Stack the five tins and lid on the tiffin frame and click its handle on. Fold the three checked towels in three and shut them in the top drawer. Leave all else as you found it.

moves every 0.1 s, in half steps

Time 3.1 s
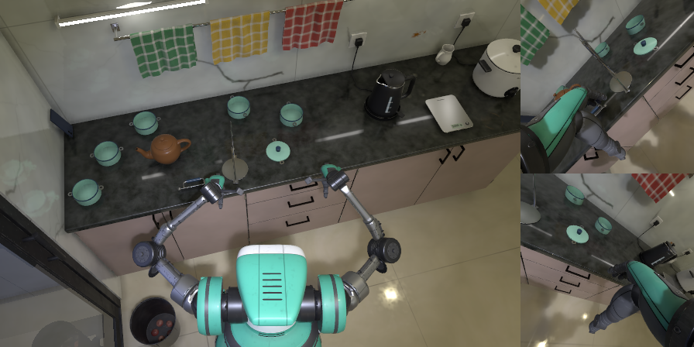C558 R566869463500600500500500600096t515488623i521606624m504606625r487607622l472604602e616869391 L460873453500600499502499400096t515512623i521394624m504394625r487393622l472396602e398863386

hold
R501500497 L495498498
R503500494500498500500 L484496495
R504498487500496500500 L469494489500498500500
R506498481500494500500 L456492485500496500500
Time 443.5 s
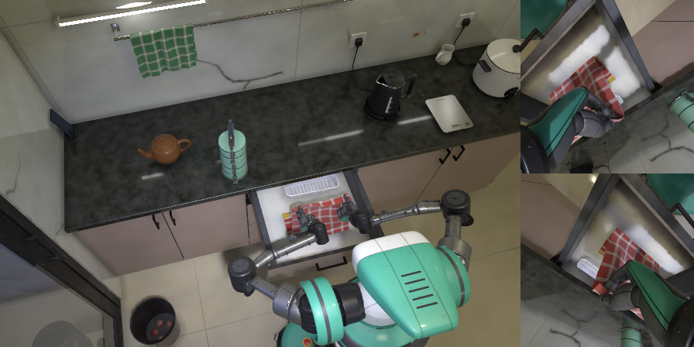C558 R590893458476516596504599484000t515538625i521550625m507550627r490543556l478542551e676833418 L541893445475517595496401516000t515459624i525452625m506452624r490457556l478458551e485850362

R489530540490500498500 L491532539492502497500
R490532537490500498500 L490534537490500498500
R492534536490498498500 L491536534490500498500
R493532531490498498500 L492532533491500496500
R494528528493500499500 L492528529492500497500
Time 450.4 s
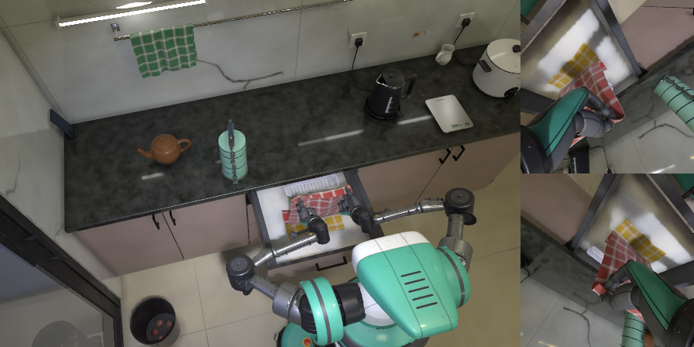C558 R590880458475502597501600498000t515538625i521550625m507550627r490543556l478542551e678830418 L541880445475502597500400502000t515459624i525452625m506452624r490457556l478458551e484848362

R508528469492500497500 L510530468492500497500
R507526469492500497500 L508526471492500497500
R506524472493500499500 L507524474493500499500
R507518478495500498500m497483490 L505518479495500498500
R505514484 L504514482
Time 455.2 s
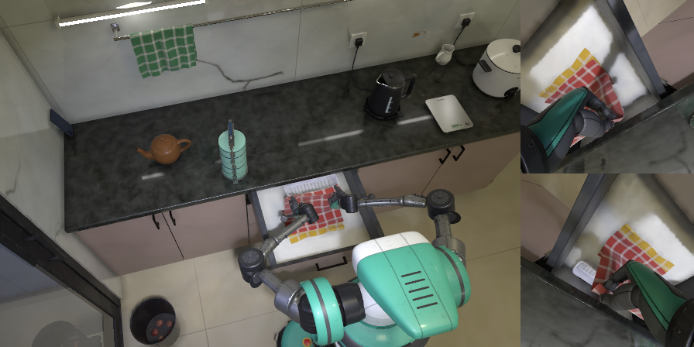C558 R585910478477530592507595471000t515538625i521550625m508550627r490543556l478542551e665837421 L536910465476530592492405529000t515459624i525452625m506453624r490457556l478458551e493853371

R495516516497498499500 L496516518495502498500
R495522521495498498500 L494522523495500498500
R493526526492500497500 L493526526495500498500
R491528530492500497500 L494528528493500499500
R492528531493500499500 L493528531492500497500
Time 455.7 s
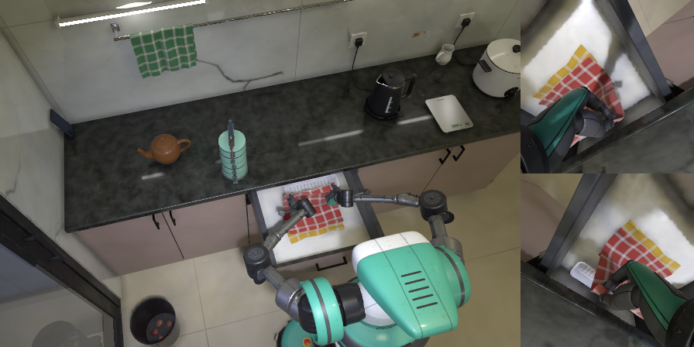C558 R583917485477536590509593465000t515538625i521550625m508550627r490543556l478542551e659840422 L534917472476536590491407535000t515459624i525452625m506453624r490457556l478458551e498854374

R493528531493500499500 L493528531494502497500
R492530529493500499500 L492530529495502498500
R492530529 L492532529495500498500
R494532528497500499500 L492532529
R493534526 L493534526497500499500
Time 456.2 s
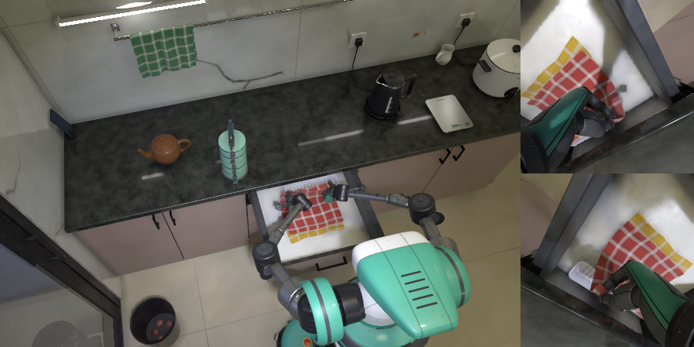C558 R581926492477540589510592461000t515538625i521550625m508550627r490543556l478542551e650844421 L532926480477540589490408539000t515459624i525452625m506453624r490457556l478458551e506856379

R494534523 L495536521
R496536513497498499500 L498536513497500499500
R499534503 L499536503497500499500
R505524484495500498500 L503526485495500498500
R508514467492500497500 L508516467492500497500
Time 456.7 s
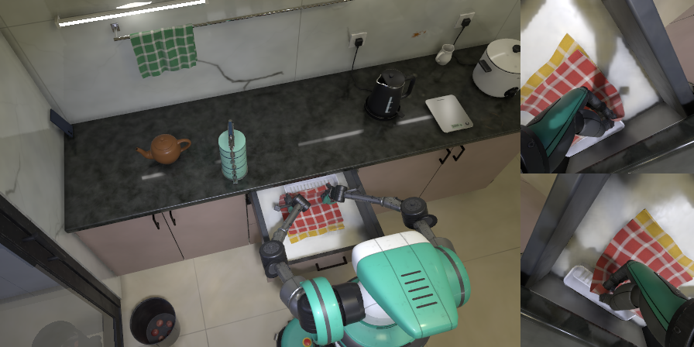C558 R581934493477543587511590458000t515538625i521550625m508550627r490543556l478542551e644850419 L532935480478543587489410542000t515459624i525452625m506453624r490457556l478458551e512859381

R510512459490500498500 L510510459490500498500
R512514458492500497500 L510512459493500499500
R513514460492500497500e519494501 L511512460493500499500e480500488
R510514459492500497500 L510514459492500497500e480500488
R511514460493502499500 L511514460492500497500
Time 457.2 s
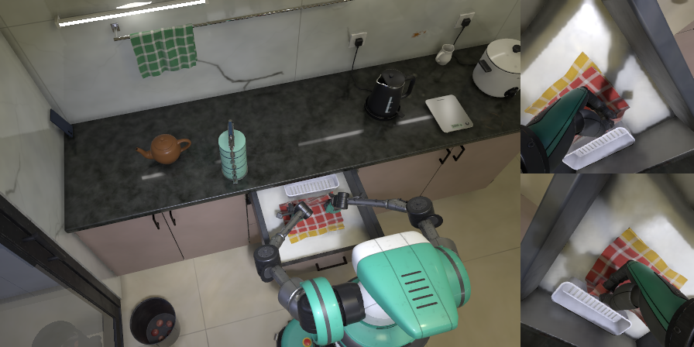C558 R584938482478550584513587452000t515538625i521550625m508550627r490543556l478542551e650849420 L535938469479550584487413548000t515459624i525452625m506453624r490457556l478458551e507860377

R508516460493500499500 L508516460493500499500
R510520463492500497500 L509518461493500499500
R508522464492500497500 L508522464492500497500
R508522469492500497500 L508522469492500497500
R507518474492500497500 L507520474492500497500
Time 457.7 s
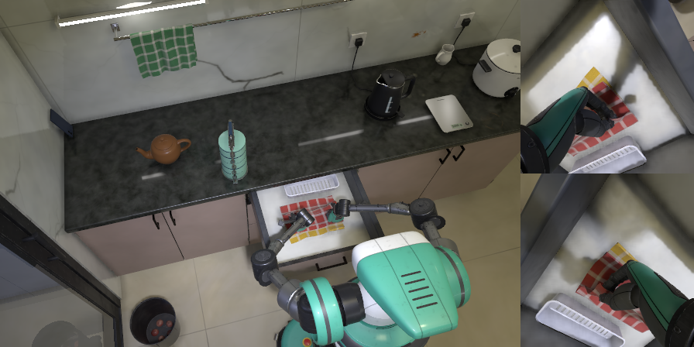C558 R586944472479556580514583446000t515538625i521550625m508550627r490543556l478542551e653851419 L538944460480556580486417554000t515459624i525453625m506453624r490457556l478458551e504862374

R507514478495500498500 L505516479493500499500
R504512482495500498500 L504512482495500498500
R504508487 L504508487
R501504493 L501504493
R501502497
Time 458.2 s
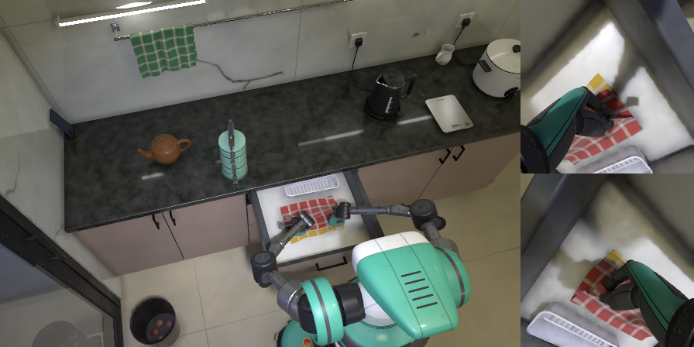C558 R587946469480559578515581443000t515538625i521550625m508550627r490543556l478542551e654852418 L538946456480559579485419557000t515459624i525453625m506453624r490457556l478458551e504863372

hold
L502500499
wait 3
R502502495497500499500 L500502496497500499500
R502506490496500500500 L503506492496500500500
R502510487493500499500 L502508487493500499500
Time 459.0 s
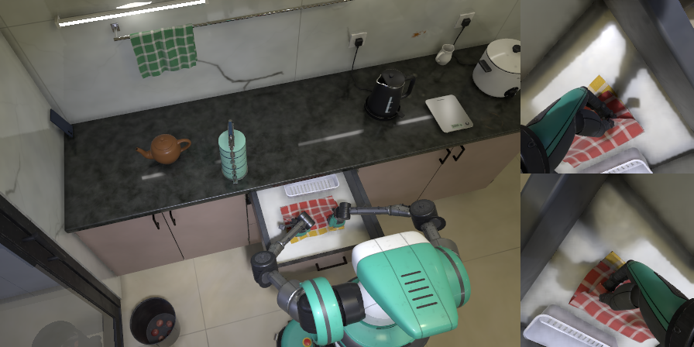C558 R588947467480560577515580442000t515538625i521550625m508550627r490543556l478542551e654852418 L539948455480560577485420558000t515459624i525453625m506453624r490457556l478458551e504864372

R502510487 L504510487493500499500
R502508490496500500500 L501508488
R503506492496500500500 L501506493497500499500
L500502496497500499500
hold
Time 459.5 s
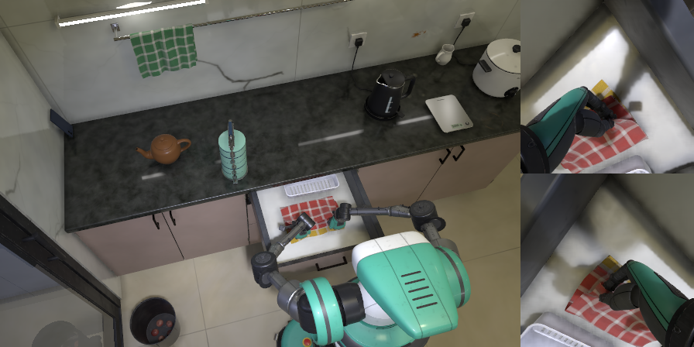C558 R588949465480563575515578439000t515538625i521550625m508550627r490543556l478542551e654853418 L539949452481563575484422561000t515459624i525453625m506453624r490457556l478458551e504864372

hold
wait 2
Rt503529487i499488495m497486491r500500501l500500501 Lt503474488i495510495m498509494r500500501
Rt501514494i501498499m498497496r500499504l501499503 Lt502489495i498498500m500499498r500501504l500501501
Rt500497498i503513501m499511498r500498508l501498507 Lt500506499i498488500m499487500r500502509l501501504
Rt500490499i501512500m499515499r500499505l500499505 Lt499514500i499487500m499485501r500501506l501502505
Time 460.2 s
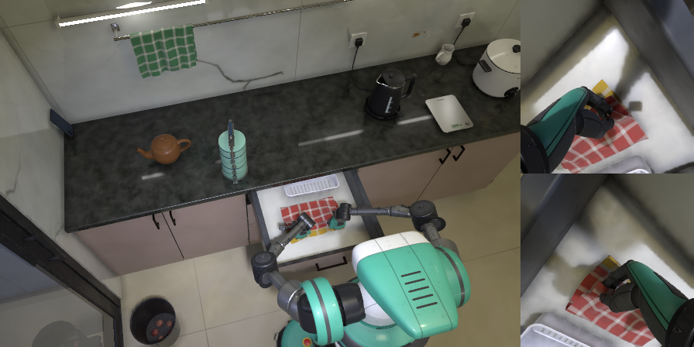C558 R588949465480563575515578439003t516538624i523556625m506556624r490541562l479540556e654853418 L539949452481563575484423561001t516460623i524444625m507445624r490459562l478459554e504864372

Rt499488500i501515500m500515500l500499502 Lt499516501i499486499m499484502
Rt499492501i501507500m500507501r500500502l500500502 Lt500510501i500492500m499492501r500500502
Lt500502500m499498500l500500502
Rm500499500r500500502 Lm500501500
Rr500500502l500500501 Lt500499500i500501500r500501501l500500502
Lr500501501l500500502
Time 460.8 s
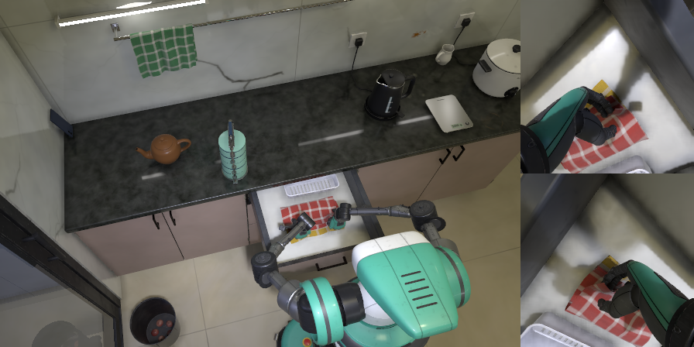C558 R588949465480563575515578439023t515528625i524566625m506566625r490541566l478540559e654853418 L539949452481563575484423561022t515472624i524435625m506435625r490460566l478460559e504864372

Rr500499501
hold
Ll501501501
R501500497
R503500494 L500500496
R505500488499502498500 L501498488
R507498483497502499500 L501498481497500499500
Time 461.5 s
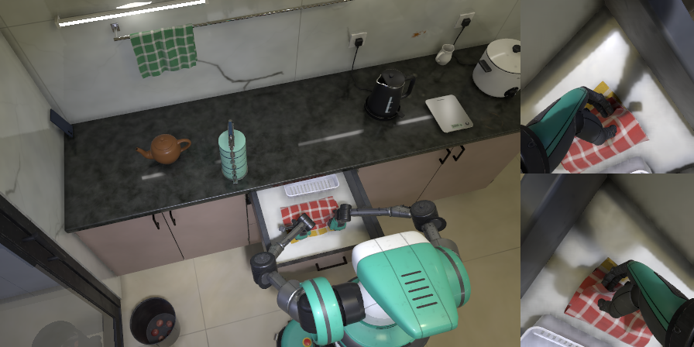C558 R589949463481564575515577438023t515528625i524566625m506566625r490540566l478540559e655853418 L539949451481563575484423561022t515472624i524435625m506435625r490460566l479461560e504864372

R510496479497500499500 L503498476
R511496474496500497500 L503498471496500500500
R512494471496500497500 L501494468496500500500
R510488472495500498500 L502488470496500497500
R510480479 L501480477
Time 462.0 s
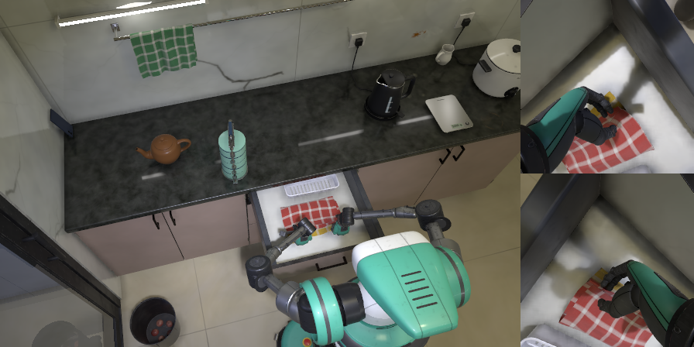C558 R592947456482567572517575435023t515528625i524566625m506566625r490540566l478540559e659852418 L540947443482566573483425564022t515472624i524435625m506435625r490460566l479461560e499864368

R505470488500500500500e514478506 L502472487
R503466494 L500466496501500502500
R501464497503500501500 L501464497
R501466497 L501464497
R501464497 L500462496503498501500
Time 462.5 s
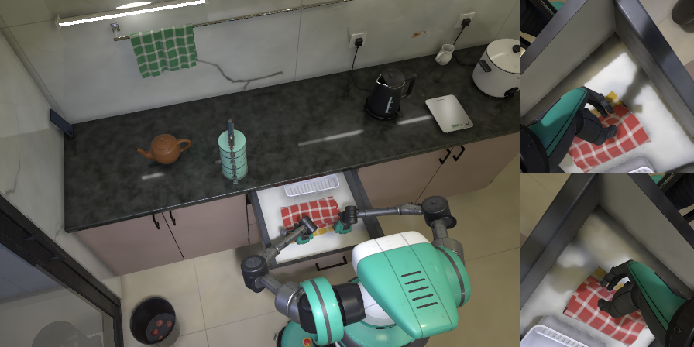C558 R592938455481565573516576437023t515528625i524566625m506566625r490540566l478540559e663846419 L540938442481566573484425564022t515472624i524435625m506435625r490460566l479461560e495861367

R500466496502500499500 L501464497
R500468496 L501468497
R501474497 L502474499
R501480497 L501480497
R499484498501500502500 L501486497
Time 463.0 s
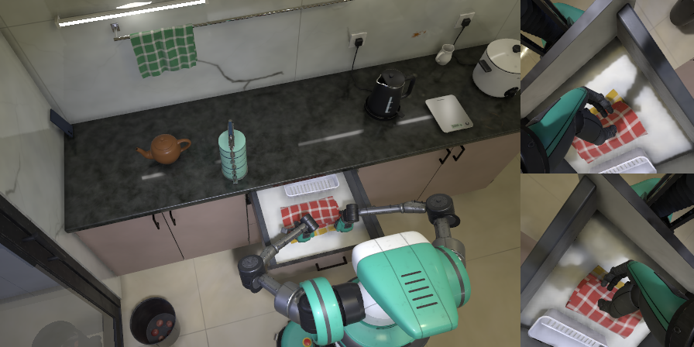C558 R592931454481565574516576437023t515528625i524566625m506566625r490540566l478540559e666843419 L541931441481565574484424563022t515472624i524435625m506435625r490460566l479461560e493858367

R500488500 L500490500503500501500
L500494500
hold
hold
hold
R498490501503500501500t500495500i499505500m500505500 L498490501t500506500i500494500m500494500
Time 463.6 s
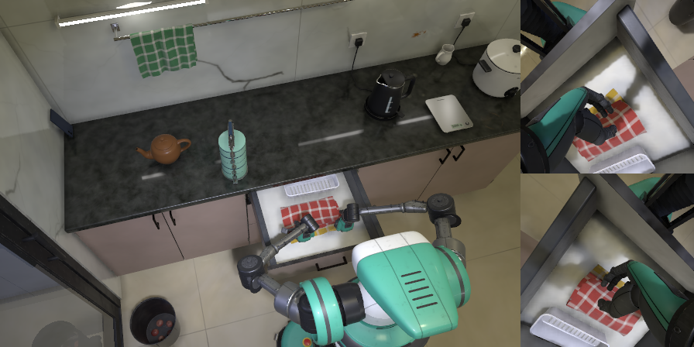C558 R593930454481564574516577438023t515528625i524566625m506566625r490540566l478540559e667842419 L541930441480564574484423562022t515472624i524435625m506434625r490460566l479461560e493858366

R496478502504500500500t500489500i499511500m500511500 L497478504504500500500t500512500i500488500m500488500
R495462503509502500500t500486500i500513500m500514500 L496462505508500503500t500514500i500486500m500486500
R491450505513502502500 L494450505511500503500m500491500
R489436508515502503500 L491434509515500503500e480472497
R487424509515502503500m500501500 L490424512518500504500
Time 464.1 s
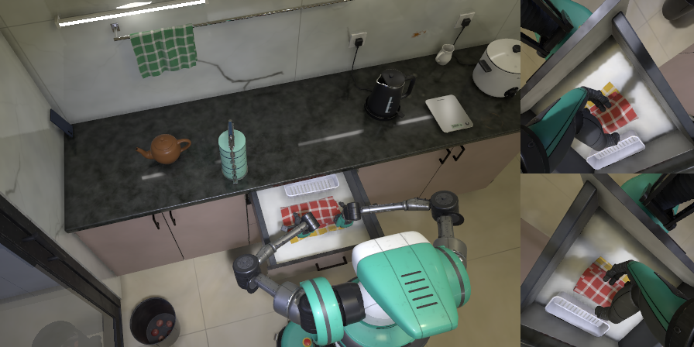C558 R590917456481556581513583446052t514513625i524580625m506581625r490540566l478540559e668838420 L539917443479556580486417554052t515487624i524420625m506420625r490460566l479461560e489854365

R486416512518502504500 L489416513518500504500
R484414513521502505500 L489414514518500504500
R483414515521504505500e498464505 L489414517519500506500
R484416517520504503500 L488414520519500506500
R482416521520502503500 L487414523521500505500
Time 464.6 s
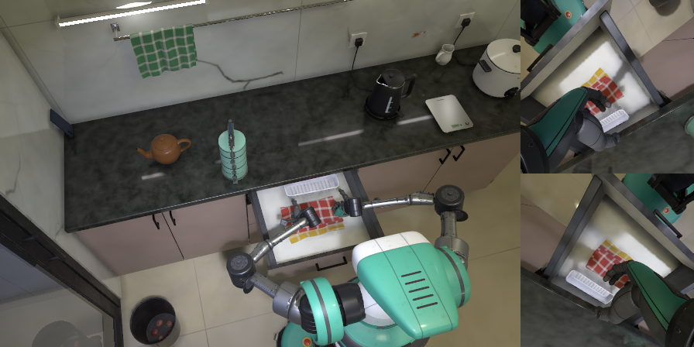C558 R586893461481540590509592461052t514513625i524580625m506581625r490540566l478540559e669829421 L535893448477540589490408539052t515487624i524420625m506420625r490460566l479461560e484846364

R481416524520502503500 L486416525521500505500
R480416526520502503500 L485418528518500504500
R479418529520502503500 L484418531518500504500
R479418533520502503500 L484420535518500504500
R479420533518502504500 L483420536518500504500
